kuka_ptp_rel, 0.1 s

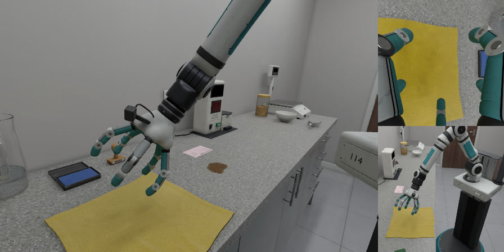R joints 23 27 120 87 20 -11, 621 -147 133, 59 12 -80, -1 -99 -16, 134, tips 0 -75 146, 71 -23 147, 44 61 147, -44 61 147, -71 -23 147. Torso joints 797. Camera 521 292 359, -8 -96 -27, -100 7 5

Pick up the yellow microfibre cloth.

PTP_REL {A1 -0.34, A2 2.80, A3 -0.77, A4 6.72, A5 0.14, A6 -5.98}
GRIP(134.1)
